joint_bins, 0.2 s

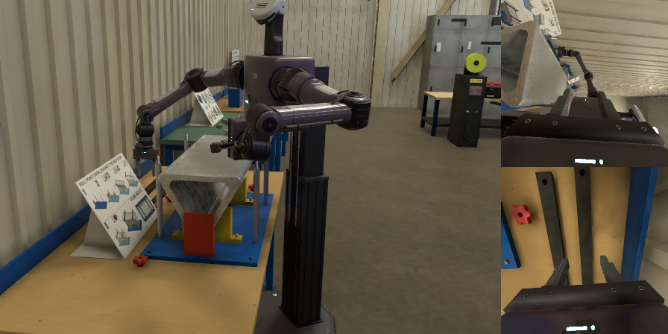R joints 75 68 -110 65 -55 11 28, 442 -541 83, 2 4 -100, 89 -45 0, 60. L joints -47 79 46 97 -78 83 101, 359 328 441, 4 -100 1, 0 1 100, 52. Torso joints 794. Base. Camera 827 1632 715, -37 -89 -27, -92 38 2

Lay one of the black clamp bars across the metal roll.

127 121 127 121 125 125 134 138 128 128 128 128 128 128 128 120 128 128 128 128
